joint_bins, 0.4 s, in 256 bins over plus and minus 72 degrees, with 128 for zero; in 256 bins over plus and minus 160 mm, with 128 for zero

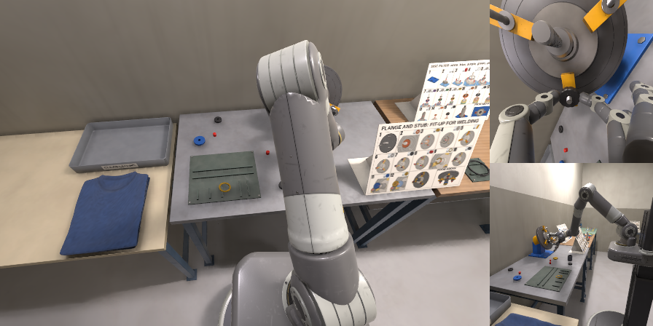R joints -20 45 -40 119 131 64 2, 754 -81 1044, 90 10 -43, -36 -37 -85, 33, tips 0 -33 175, 30 109 169, 0 24 176, -30 108 169. Torso joints 833. Base. Head 0 54. Camera 13 157 1693, 59 0 -81, 0 -100 0

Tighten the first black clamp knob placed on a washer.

147 120 150 128 132 119 202 30 128 125 129 128 121 132 128 131 129 128 123 131 128 128 128 128 128 128
